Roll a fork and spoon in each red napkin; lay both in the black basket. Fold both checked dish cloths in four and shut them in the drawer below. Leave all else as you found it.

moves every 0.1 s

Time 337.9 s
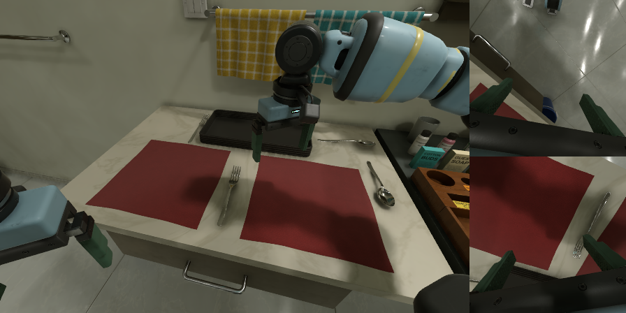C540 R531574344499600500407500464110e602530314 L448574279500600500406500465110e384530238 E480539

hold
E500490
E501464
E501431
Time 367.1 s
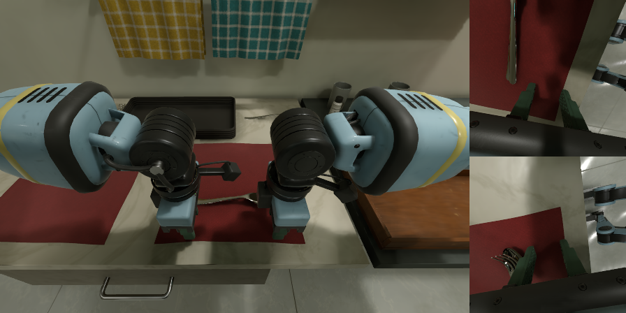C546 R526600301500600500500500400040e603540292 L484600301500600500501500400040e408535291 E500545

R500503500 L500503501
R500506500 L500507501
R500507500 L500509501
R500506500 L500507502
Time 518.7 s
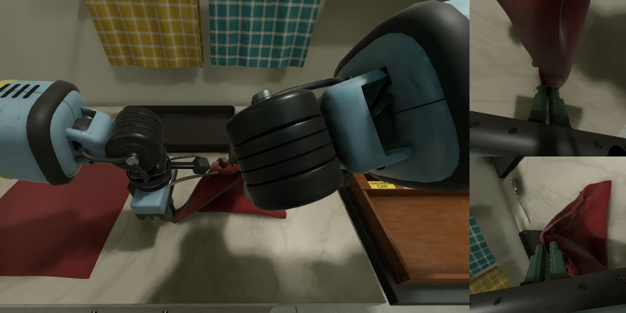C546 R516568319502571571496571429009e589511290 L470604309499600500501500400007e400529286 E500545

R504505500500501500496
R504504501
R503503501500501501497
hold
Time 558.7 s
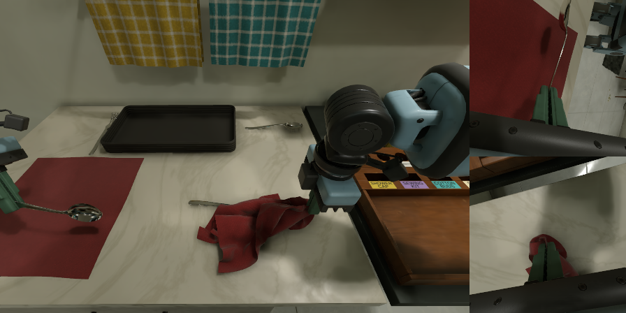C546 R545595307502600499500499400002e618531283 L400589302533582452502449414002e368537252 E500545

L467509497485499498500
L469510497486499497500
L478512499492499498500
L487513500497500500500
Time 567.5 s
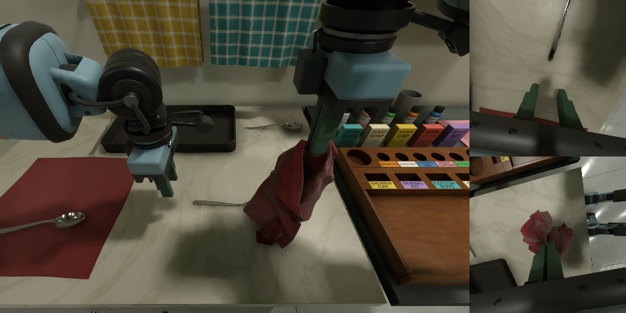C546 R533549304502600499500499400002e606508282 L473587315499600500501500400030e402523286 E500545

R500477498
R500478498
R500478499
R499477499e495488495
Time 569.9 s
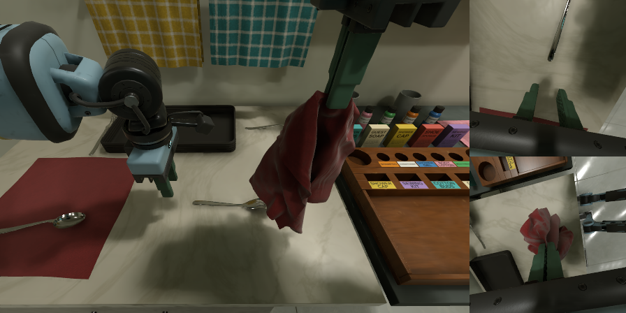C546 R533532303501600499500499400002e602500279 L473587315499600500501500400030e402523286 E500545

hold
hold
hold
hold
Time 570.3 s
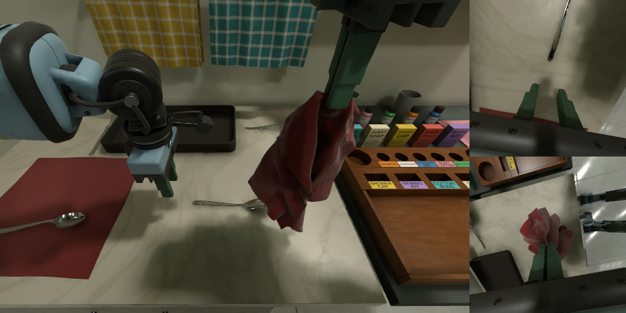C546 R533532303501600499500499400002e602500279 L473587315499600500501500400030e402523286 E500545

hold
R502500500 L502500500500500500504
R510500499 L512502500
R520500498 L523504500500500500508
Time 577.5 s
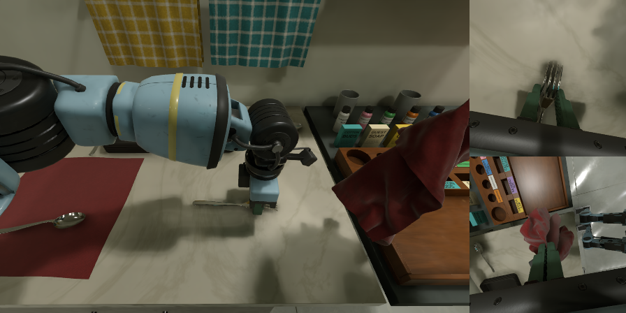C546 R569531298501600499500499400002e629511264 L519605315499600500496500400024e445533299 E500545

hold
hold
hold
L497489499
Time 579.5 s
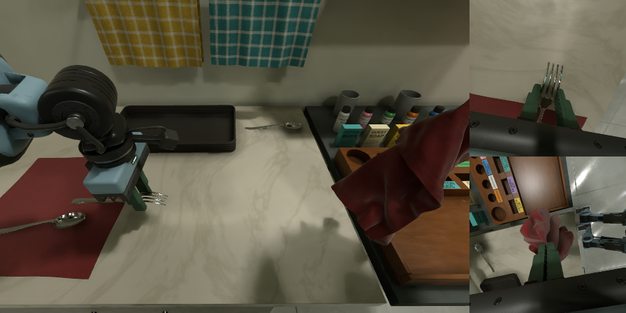C546 R569531298501600500500500400002e629511264 L458590308502600500501500400024e389526277 E500545

L458497496500499500500e469506471
L458497496500499500500e471508470
L459497495500499500500e474506469
L464500496
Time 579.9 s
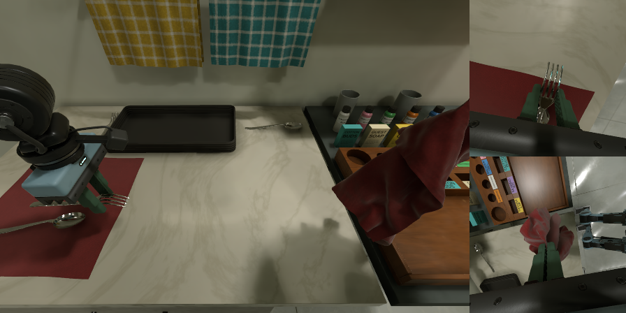C546 R569531298501600499500499400002e629511264 L440588306503600501502501400024e376529264 E500545

L470503497500499500500
L473506497499499500500
R500500500 L474506497500499499500
L474505497
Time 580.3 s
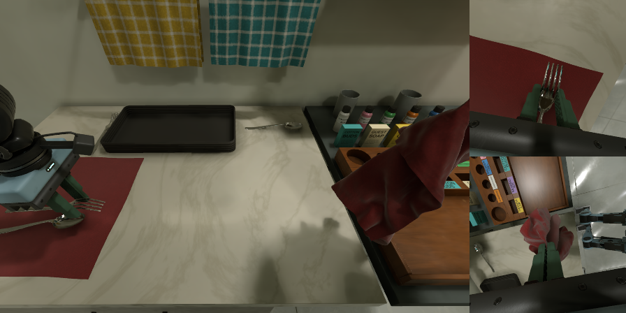C546 R569531298501600499500499400002e629511264 L428591305504600501504500400024e370533254 E500545

L473505497
L474505497500499500500
L476505497
L485503498
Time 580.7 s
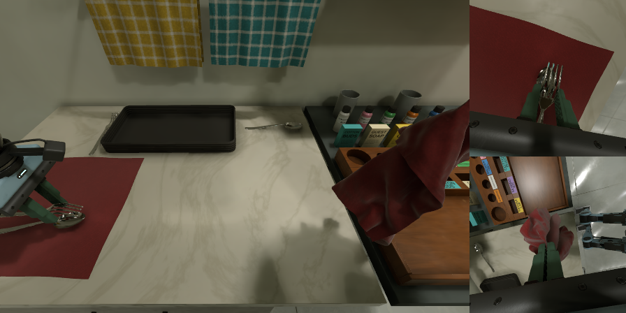C546 R569531298501600499500499400002e629511264 L417593303504600501505500400024e365537245 E500545

hold
hold
L500500500
hold
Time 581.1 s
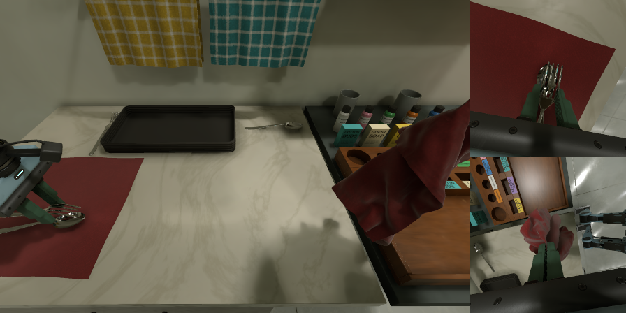C546 R569531298501600499500499400002e629511264 L417593303504600501504500400024e365537244 E500545

hold
hold
hold
hold
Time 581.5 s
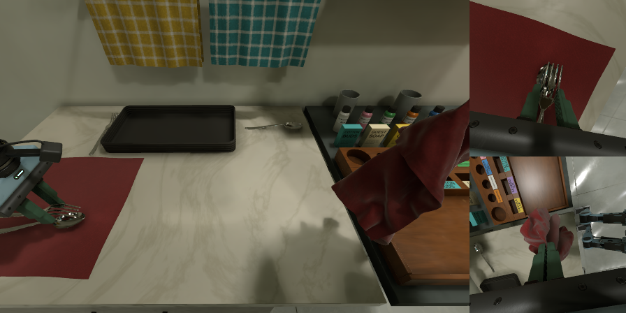C546 R569531298501600499500499400002e629511264 L417593303504600501504500400024e365537244 E500545

hold
hold
L499505502500500499500
L499510503
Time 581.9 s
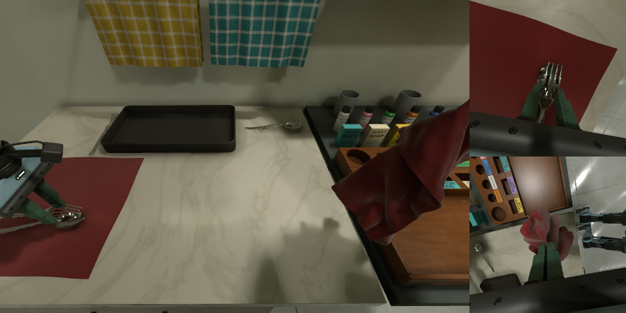C546 R569531298501600499500499400002e629511264 L417595304505600501504500400024e365537244 E500545

L498512503500500499500
L498511503500500499500
L499507502
hold
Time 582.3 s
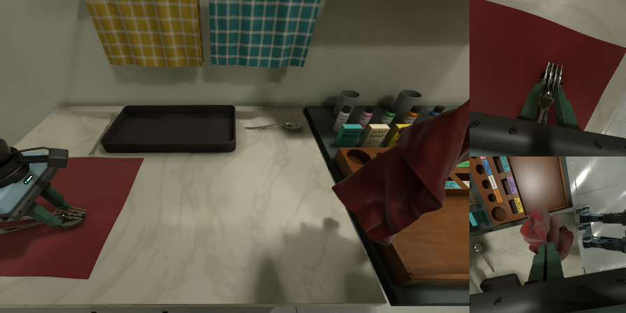C546 R569531298501600499500499400002e629511264 L416598305506600500504500400024e365539244 E500545

hold
hold
L500500500
L500502500
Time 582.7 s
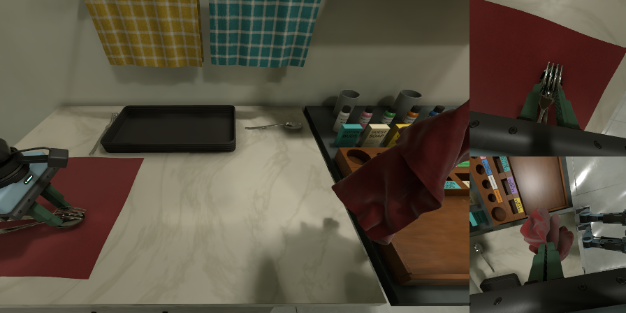C546 R569531298501600499500499400002e629511264 L416598305506600500504500400024e365539244 E500545

L500503500
L500503500
L500503500
L500504500
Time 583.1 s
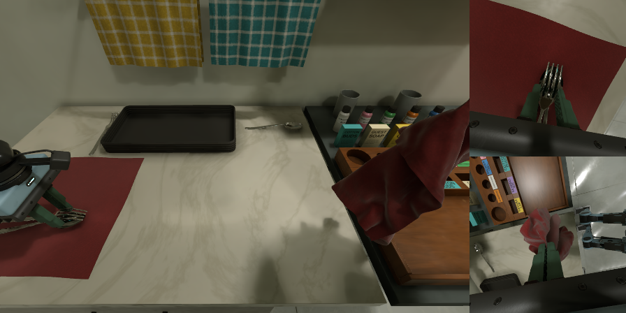C546 R569531298501600499500499400002e629511264 L416600305506600500504500400024e365539244 E500545

hold
L500501500
L500500500
hold
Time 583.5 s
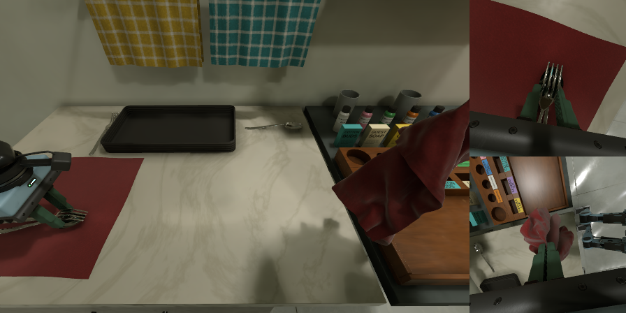C546 R569531298501600499500499400002e629511264 L416600305506600500504500400024e365539244 E500545

hold
hold
hold
hold
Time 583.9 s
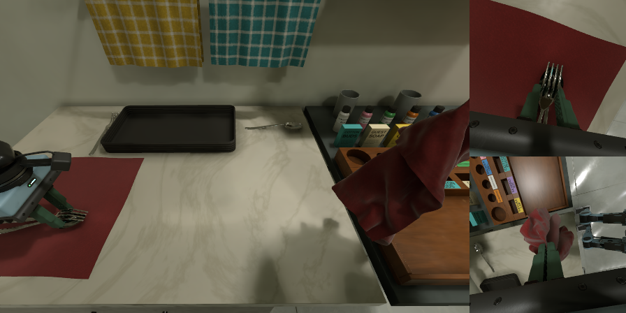C546 R569531298501600499500499400002e629511264 L416600305506600500504500400024e365539244 E500545

L500500500500500500510
hold
L500500500500500500513
hold
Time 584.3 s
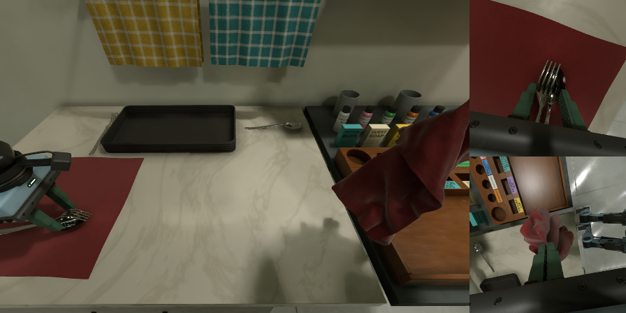C546 R569531298501600499500499400002e629511264 L416600305506600500504500400038e365539244 E500545

L500498500
L500492500
L500485500
L500483500
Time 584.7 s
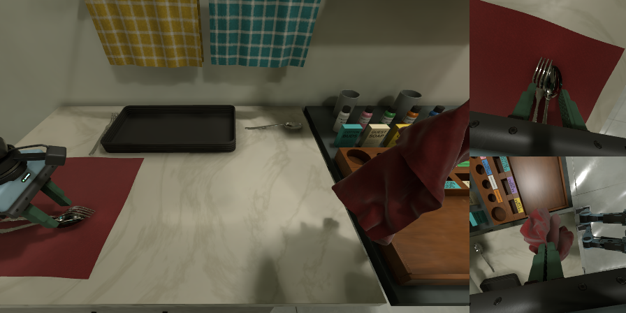C546 R569531298501600499500499400002e629511264 L416596305506600500504500400038e365539244 E500545

L503482499500500500504
L511480498
L519479497500500500508
L523477497
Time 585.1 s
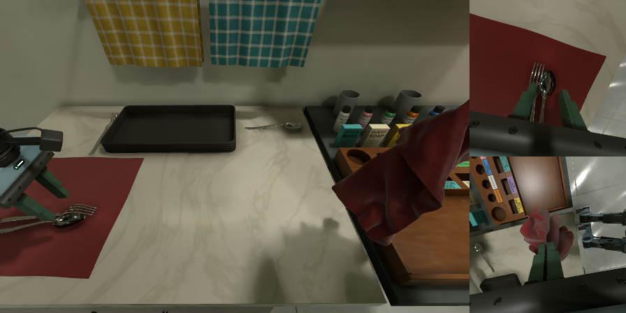C546 R569531298501600499500499400002e629511264 L422587304506600501505501400038e366536246 E500545

L523477496499500500512
L523478496
L520481496
L511489498e504490505
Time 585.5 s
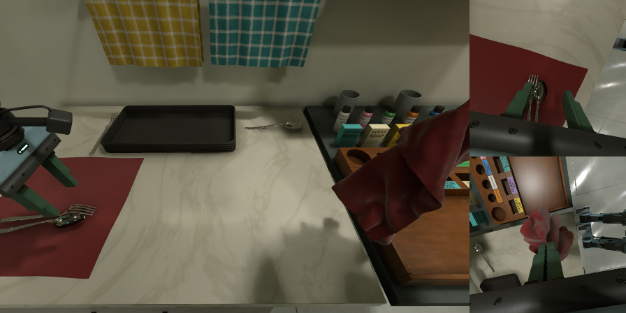C546 R569531298501600499500499400002e629510264 L431578302506600500505500400050e369532252 E500545

Le501496501
L500500500
hold
hold
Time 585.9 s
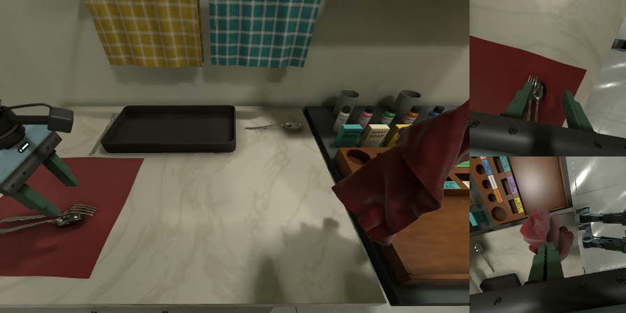C546 R569531298501600499500499400002e629511264 L431578302506600500505500400050e369531252 E500545

hold
hold
hold
hold
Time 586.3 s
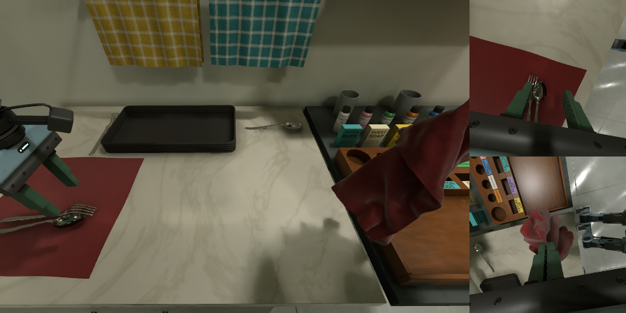C546 R569531298501600499500499400002e629511264 L431578302506600500505500400050e369531252 E500545

hold
R491499500 L512499500500501494500
R482497501 L524497499501501488500
R478497502 L529497499501501486500
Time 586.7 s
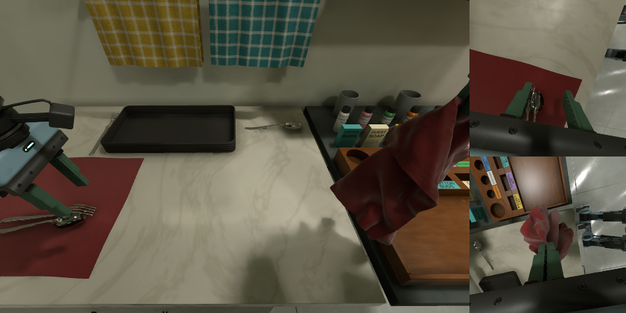C546 R564530299502600499500499400002e626509266 L438577302517598501504500400050e369531253 E500545

R477497502 L529496499500501485500
R478497501 L529496499500501485500e501500501
R478497501 L529496499500501485500
R479496501 L529496499500501485500
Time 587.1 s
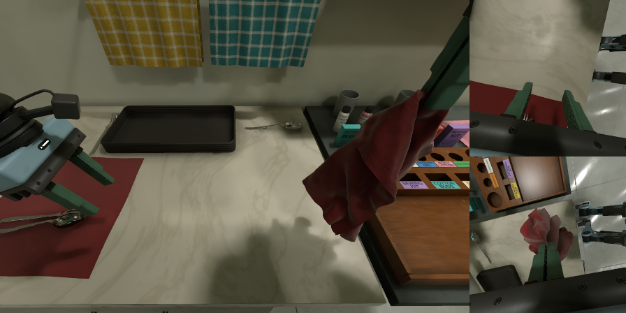C546 R555529299502600499500499400002e620506270 L451576302539592500502499400050e370532253 E500545

R479497501 L529496499500501485500
R478497501e484490506 L528496499500501485500
R478497502 L528496499501501485500
R480497502 L526497499501500485500
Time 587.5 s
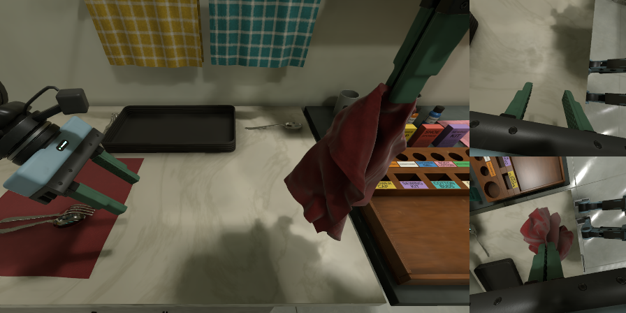C546 R545528300502600499500499400002e612502274 L463574301558581500500500400050e370535255 E500545

R482497501 L522498499500500486500
R482497501 L520498499500500486500
R481496501 L520498499500500486500
R481496501 L521499499500500486500
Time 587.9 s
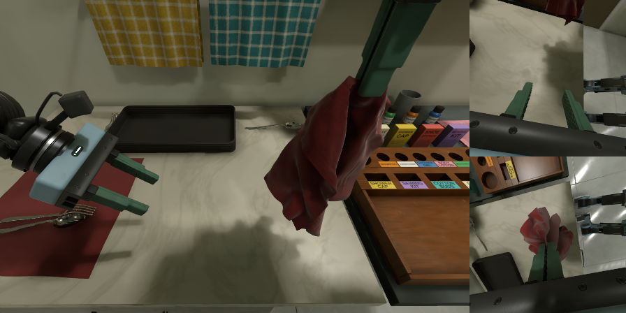C546 R537526300502600499500499400002e606500277 L472573301574568500501500400050e370539255 E500545

R482497501 L521499498500500486500e501506502
R482497502 L520498498500500486500
R482497502 L520498499500500486500
R482497501 L520498500500500486500
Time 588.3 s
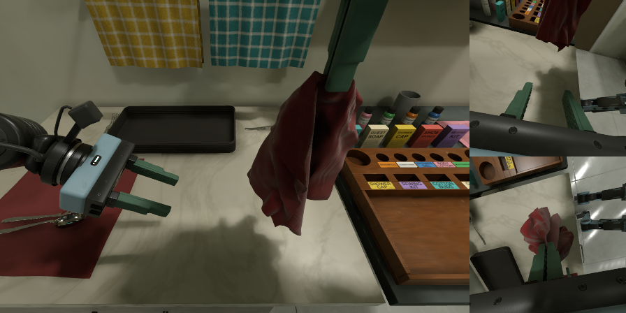C546 R529526301502600499500499400002e598498279 L482573301586551500500500400050e370543257 E500545

R483497501e485494500 L518498500500500487500
R490498500 L510499499500499492500
L504499499
R500500500 L501499500500500499500
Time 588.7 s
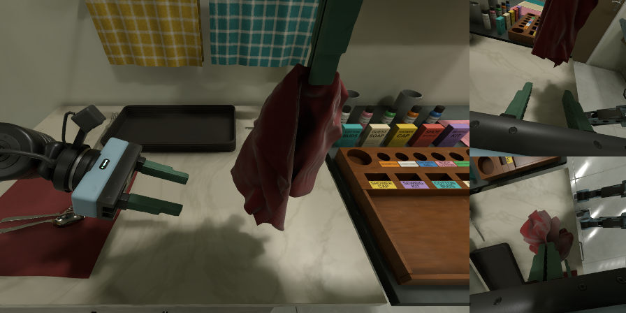C546 R525524301502600499500499400002e594496279 L485572300591542501501500400050e371546258 E500545

hold
hold
hold
hold
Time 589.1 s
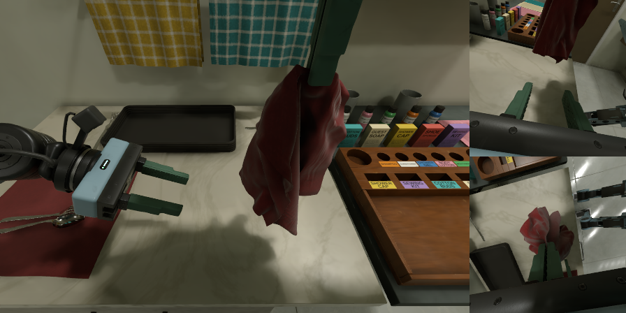C546 R525524301501600499500499400002e594496279 L485572300591542501501500400050e371547258 E500545

hold
hold
hold
hold
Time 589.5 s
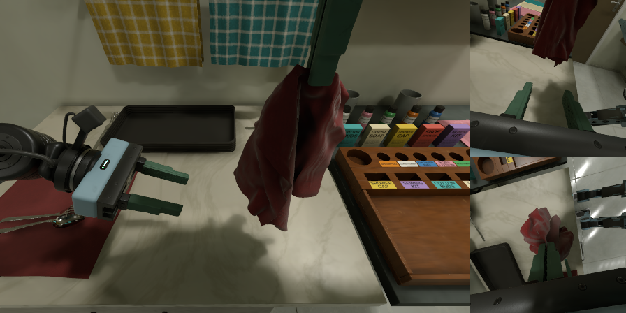C546 R525524301501600499500499400002e594496279 L485572300591542501501500400050e371547258 E500545

hold
hold
hold
hold
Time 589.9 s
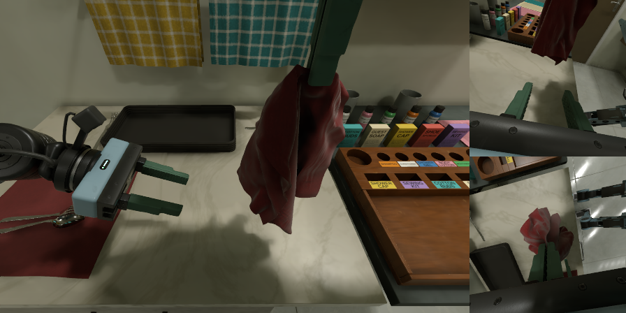C546 R525524301501600499500499400002e594496279 L485572300591542501501500400050e371547258 E500545

hold
hold
hold
hold
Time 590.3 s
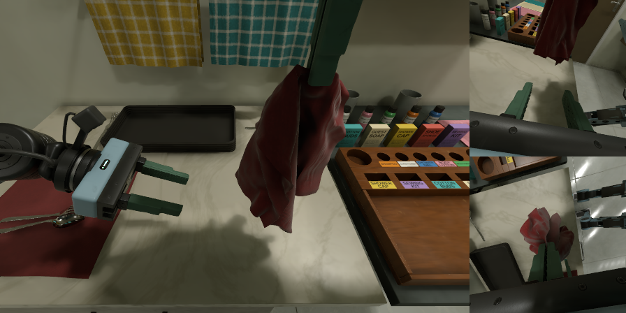C546 R525524301501600499500499400002e594496279 L485572300591542501501500400050e371547258 E500545

hold
hold
hold
hold
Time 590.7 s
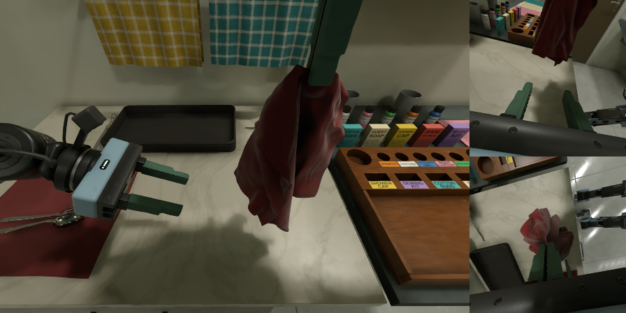C546 R525524301501600499500499400002e594496279 L485572300591542501501500400050e371547258 E500545

hold
hold
hold
hold
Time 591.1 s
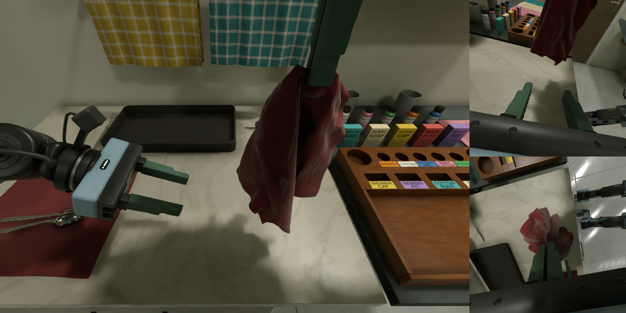C546 R525524301501600499500499400002e594496279 L485572300591542501501500400050e371547258 E500545

hold
hold
hold
hold
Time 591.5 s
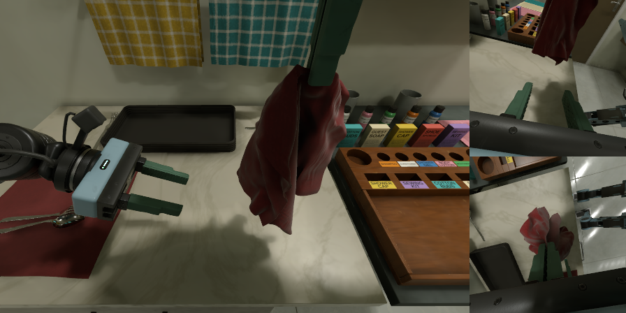C546 R525524301501600499500499400002e594496279 L485572300591542501501500400050e371547258 E500545

hold
hold
hold
hold
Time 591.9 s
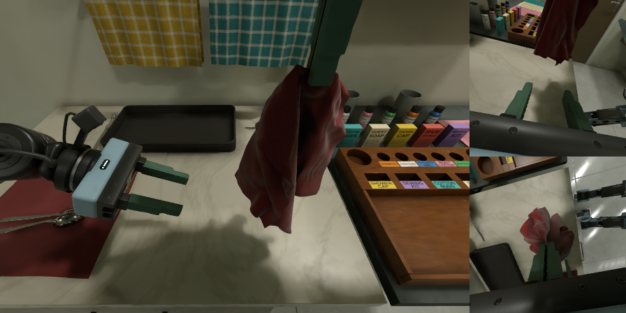C546 R525524301501600499500499400002e594496279 L485572300591542501501500400050e371547258 E500545

hold
hold
hold
hold
